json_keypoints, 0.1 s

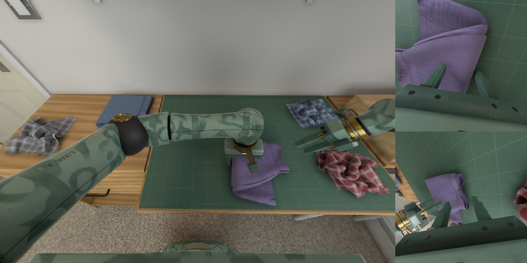R 434 -372 888, 7 57 -82, -8 -81 -57, 50. L 403 -155 833, -2 -14 -99, 13 98 -14, 69. Base. Head 0 52. Camera 158 0 1325, 62 0 -78, 0 -100 0
{"right": {"points": [426.2, -440.1, 986.0, 437.2, -343.2, 907.9, 431.5, -400.0, 867.8]}, "left": {"points": [405.3, -139.0, 951.6, 408.6, -111.6, 826.6, 397.3, -199.1, 838.9]}, "base": [0.0, 0.0, 0.000], "head": [0.002, 0.901]}

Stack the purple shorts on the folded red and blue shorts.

{"right": {"points": [426.2, -439.9, 986.1, 437.2, -342.9, 908.0, 431.4, -399.8, 867.9]}, "left": {"points": [405.5, -138.0, 940.1, 409.0, -110.8, 815.1, 397.7, -198.3, 827.5]}, "base": [0.2, 0.1, 0.000], "head": [0.002, 0.902]}
